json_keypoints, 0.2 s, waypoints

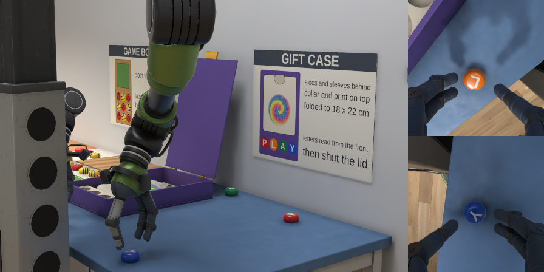R 28 -203 51, 1 0 -100, 99 10 1, 50, tips 0 -34 146, 12 33 147, -12 33 147. L 109 150 51, 0 0 -100, -88 -47 0, 51, tips 0 34 145, 12 -33 147, -12 -33 146. Base. Camera -824 -1128 454, 75 64 -16, 65 -76 0
{"right": {"points": [27.1, -203.8, 170.5, -7.0, -207.2, 50.3, 62.9, -199.8, 50.8], "thumb": [0.0, -34.1, 145.9], "index": [11.5, 33.3, 147.0], "middle": [-11.5, 33.3, 146.6]}, "left": {"points": [109.8, 150.5, 170.7, 78.3, 133.7, 50.8, 140.5, 167.1, 50.6], "thumb": [0.0, 34.4, 145.4], "index": [11.5, -33.4, 146.7], "middle": [-11.5, -33.3, 146.5]}, "base": [0.0, 0.0, 0.000]}

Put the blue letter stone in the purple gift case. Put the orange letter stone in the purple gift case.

{"right": {"points": [24.9, -201.8, 160.3, -9.6, -205.2, 40.1, 60.7, -197.8, 40.5], "thumb": [0.0, -34.4, 145.9], "index": [11.5, 33.4, 147.1], "middle": [-11.5, 32.9, 146.6]}, "left": {"points": [109.7, 153.1, 160.7, 78.2, 136.3, 40.8, 140.3, 169.6, 40.5], "thumb": [0.0, 34.1, 145.4], "index": [11.5, -33.0, 146.0], "middle": [-11.5, -33.2, 146.9]}}
